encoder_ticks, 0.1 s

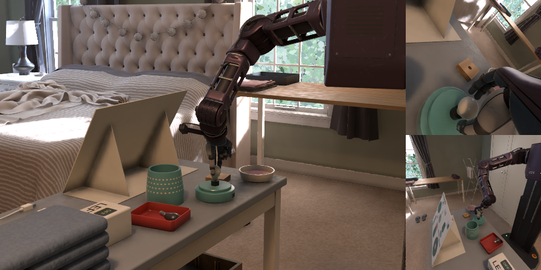R joints 80 29 -131 93 61 -80 162, 449 -222 87, -1 0 -100, 14 -99 0, 42, tips 12 12 104, 20 67 105, 5 66 105, -9 33 53, -18 33 48. Torso joints 788. Base. Camera -30 1165 516, 34 -91 -22, -94 -35 -1
2963,2375,555,3103,2740,1133,3894,42,12,12,104,20,67,105,5,66,105,-9,33,53,-18,33,48,788,0,0,2048

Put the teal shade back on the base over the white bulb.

2992,2396,529,3168,2672,1149,3849,42,12,12,105,20,66,106,5,66,105,-9,33,54,-18,33,50,788,0,0,2048
